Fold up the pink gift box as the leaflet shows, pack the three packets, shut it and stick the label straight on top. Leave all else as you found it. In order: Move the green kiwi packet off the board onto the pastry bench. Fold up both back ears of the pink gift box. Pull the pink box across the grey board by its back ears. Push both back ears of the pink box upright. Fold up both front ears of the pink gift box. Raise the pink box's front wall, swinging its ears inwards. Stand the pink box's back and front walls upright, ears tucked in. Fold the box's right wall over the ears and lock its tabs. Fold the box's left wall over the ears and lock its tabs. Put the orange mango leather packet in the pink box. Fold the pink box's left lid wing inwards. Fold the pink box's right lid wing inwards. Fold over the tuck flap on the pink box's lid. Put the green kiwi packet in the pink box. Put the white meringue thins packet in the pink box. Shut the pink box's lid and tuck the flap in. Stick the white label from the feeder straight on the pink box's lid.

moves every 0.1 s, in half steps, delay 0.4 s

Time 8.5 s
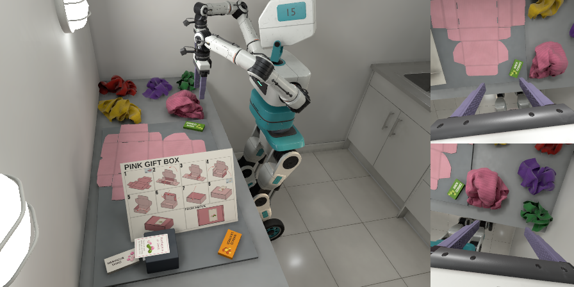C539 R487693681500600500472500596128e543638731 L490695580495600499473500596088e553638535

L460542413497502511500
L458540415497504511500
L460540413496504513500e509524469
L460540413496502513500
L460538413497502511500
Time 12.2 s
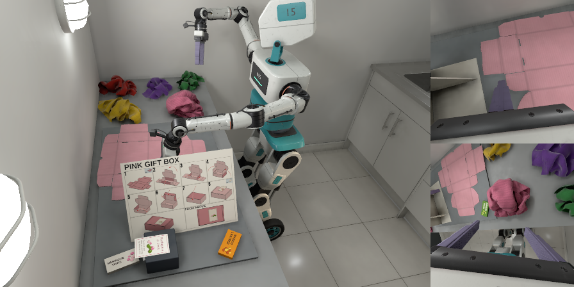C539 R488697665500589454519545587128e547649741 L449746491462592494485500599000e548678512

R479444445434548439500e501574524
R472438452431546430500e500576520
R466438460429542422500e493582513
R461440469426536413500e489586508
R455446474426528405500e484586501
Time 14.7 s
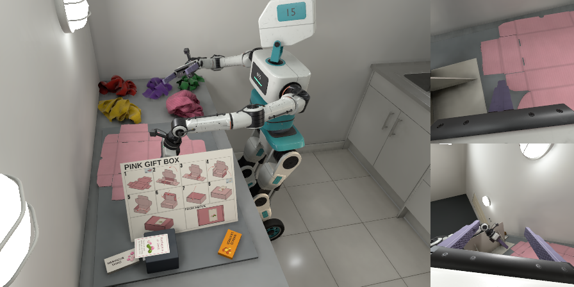C539 R461683590469491405421558520128e512717717 L449746491462592494485500599000e548678512

R545570489553500457500
R542562506553506462500
R535552519554510469500
R528542529554514475500e485436456
R522534537553516479500e489434457
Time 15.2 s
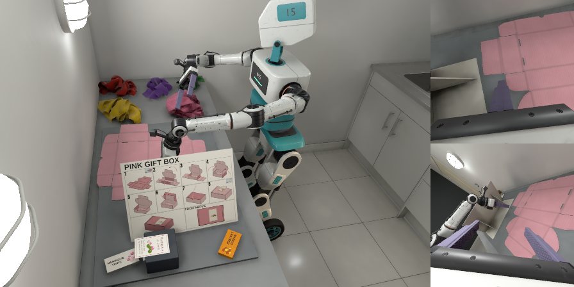C539 R473706574491543410458580543128e500705702 L449746491462592494485500599000e548678512

R517524545548518483500e495442460 Le500498500
R512514550545520489500e498448463
R508506551542522495500e500450466
R505500548538522496500e503454472
R502494545534520497500e504456473
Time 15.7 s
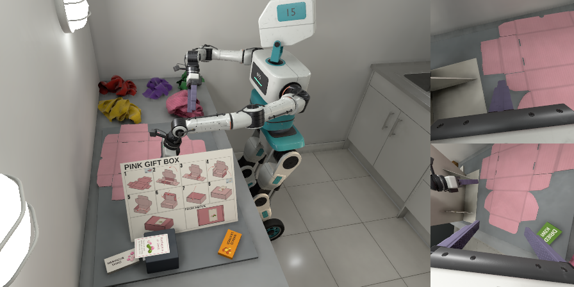C539 R482720580501582442486557581128e495689688 L449746491462592494485500599000e548678512

R501490544531518500500
R502488540527518502500
R501488533524516502500
R500488528520512503500
R500490523514510503500
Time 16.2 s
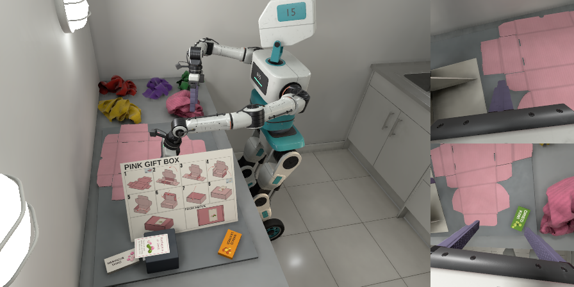C539 R485721593499597477507523597128e496675680 L449746491462592494485500599000e548678512

R500492517510508502500
R498496510507504501500
R500498503
hold
hold
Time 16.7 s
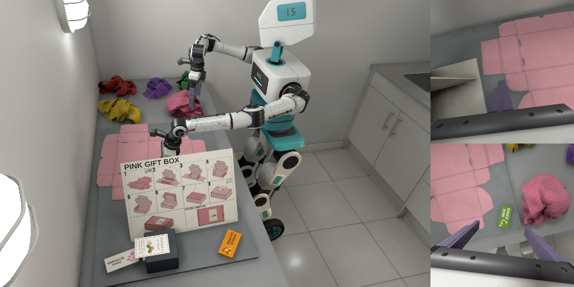C539 R485718602495600498521503598128e497669676 L449746491462592494485500599000e548678512

R500522500500500500460
R500548500
R499574501e493532510
R499592501e493538513
R501602501
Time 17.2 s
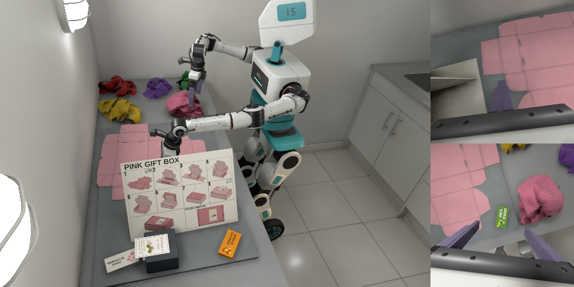C539 R485717603495600501523500597128e497668675 L449746491462592494485500599000e548678512

R501598501499500499500
R500580500
R500558500
R500530500
hold
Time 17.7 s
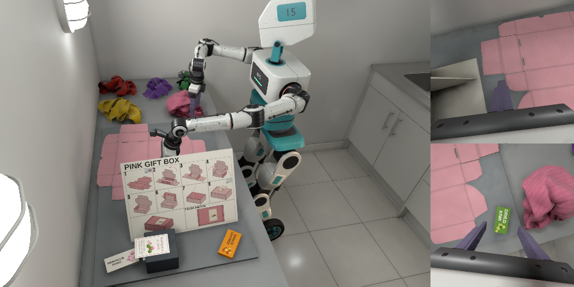C539 R485738603495600501523500597088e495677677 L449746491462592494485500599000e548678512

hold
R499514501
R499530501
R500538500
R501536499
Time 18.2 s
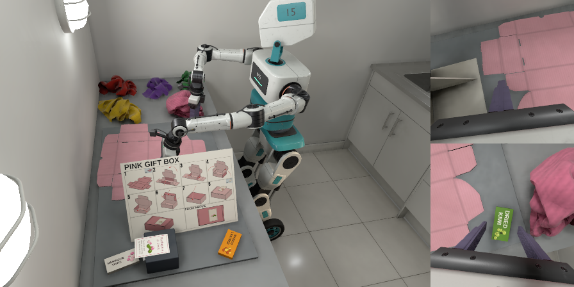C539 R485751603495600501523500597088e495685678 L449746491462592494485500599000e548678512

R500528500
R500518500
R500510500
hold
hold
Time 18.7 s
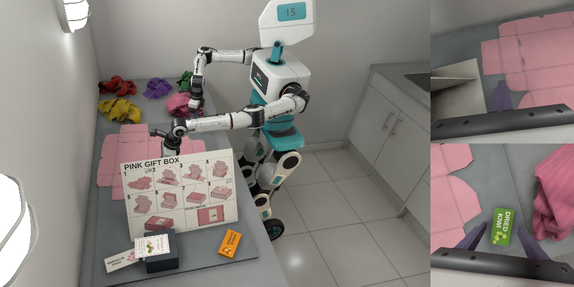C539 R485758604495600501523500597088e495689678 L449746491462592494485500599000e548678512

R500500500500500500497
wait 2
R500500500500500500496
R500500500500500500497
hold
R500500500500500500497
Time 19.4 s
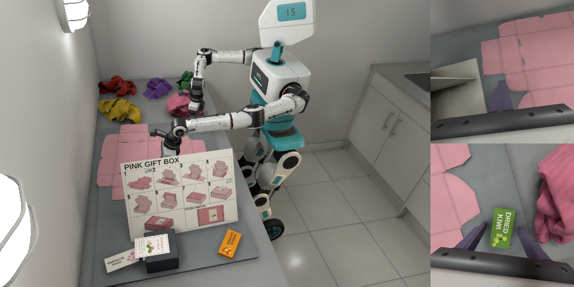C539 R485761603495600501523500597088e495690678 L449746491462592494485500599000e548678512

hold
R500500500500500500497
hold
R500500500500500500497
hold
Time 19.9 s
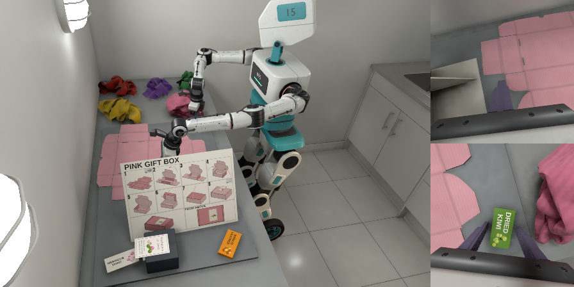C539 R485761603495600501523500597079e495690678 L449746491462592494485500599000e548678512

R500500500500500500497
hold
R500500500500500500497
hold
R500500500500500500497
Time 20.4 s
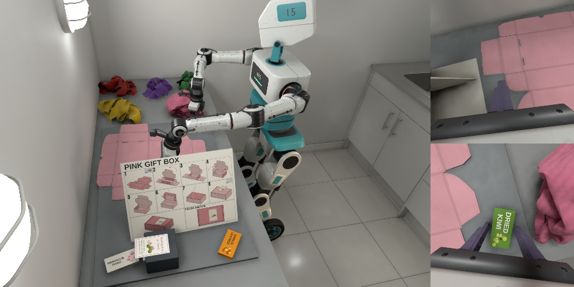C539 R485761603495600501523500597070e495690678 L449746491462592494485500599000e548678512

hold
R500500500500500500497
hold
R500500500500500500497
hold
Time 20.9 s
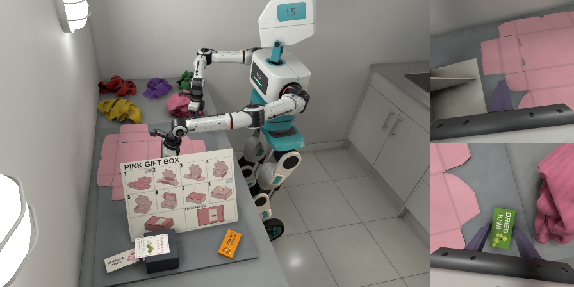C539 R485761603495600501523500597064e495690678 L449746491462592494485500599000e548678512

R500500500500500500497
hold
R500500500500500500497
hold
R500496500
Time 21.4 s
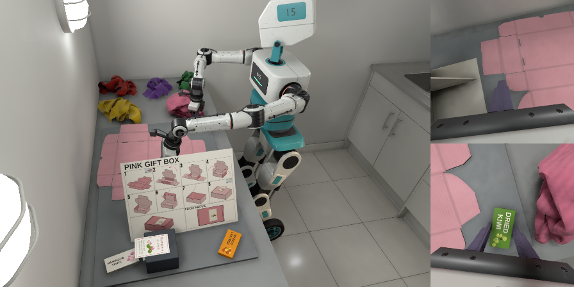C539 R485761603495600501523500597056e495690678 L449746491462592494485500599000e548678512

R500480500e499480499
R500462500e499476499
R500454500e500478497
R500458500e500480497
R500474500e500486494
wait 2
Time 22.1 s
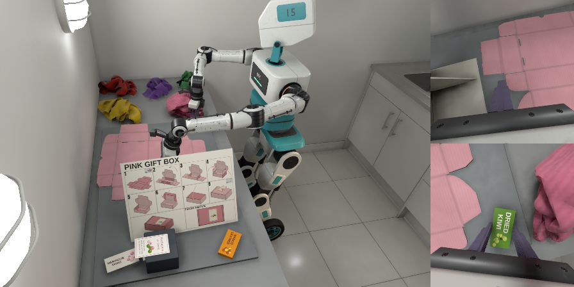C539 R485757603495600501523500597055e495687678 L449746491462592494485500599000e548678512

hold
R518492510500506500500
R542482520500512500500
R566470533500520500500
R582462543500524500500
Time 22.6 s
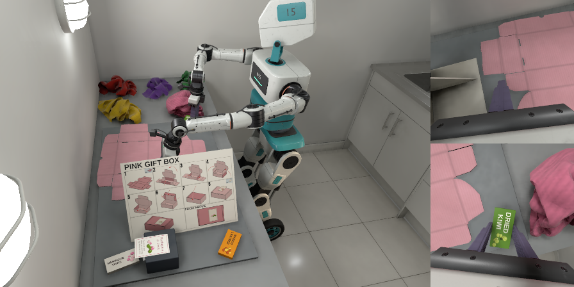C539 R485751603495600501523500597055e495684678 L449746491462592494485500599000e548678512

R583460556500526500500
R574466570501528499500e508476557
R547476588501524499500e515478578
R522484602500520497500e525492596
R505492610500518497500
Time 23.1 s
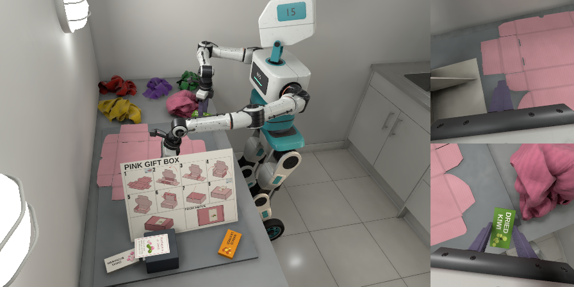C539 R498745610495600501536501593055e495681684 L449746491462592494485500599000e548678512

R496496613503516497500
R491498610503516497500
R486500609501516499500
R479506607501516499500
R469514606501516499500
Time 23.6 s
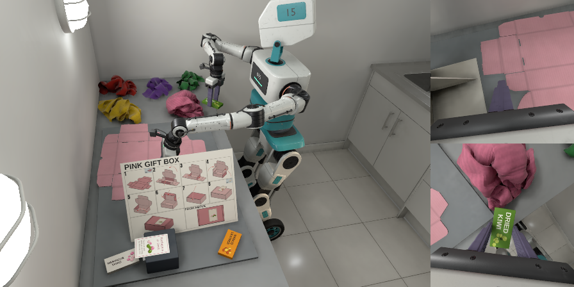C539 R509739634495600502555501584055e501678707 L449746491462592494485500599000e548678512

R462518601503516500500
R457524599501516501500
R455534592501514501500
R461548580503514500500
R474574551
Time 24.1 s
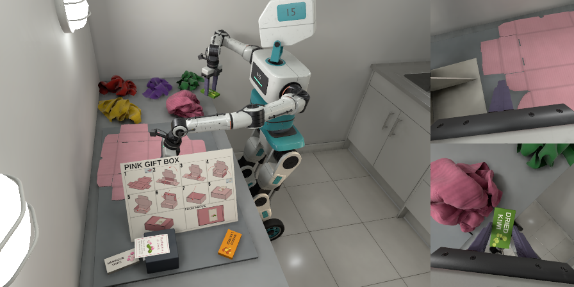C539 R504740664497600502567500574055e520683736 L449746491462592494485500599000e548678512

R489592520
R496570504
R500536500499500501519
R501514499
hold
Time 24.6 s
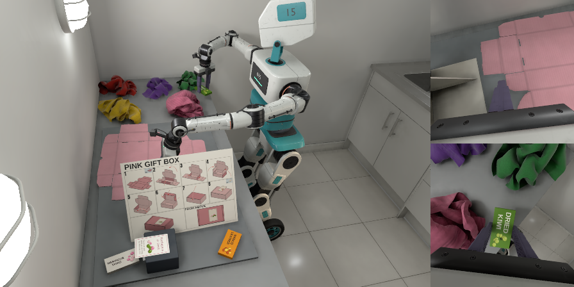C539 R494753686498600504576499566055e536687747 L449746491462592494485500599000e548678512

hold
R499494499
R499470499
R500450500
R501462501
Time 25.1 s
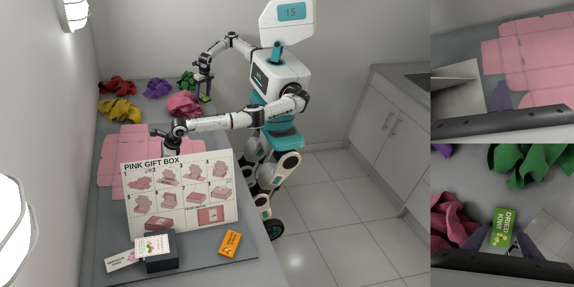C539 R494763687497600503576500566074e537689748 L449746491462592494485500599000e548678512

hold
hold
hold
R500472500
R499442499500500500460
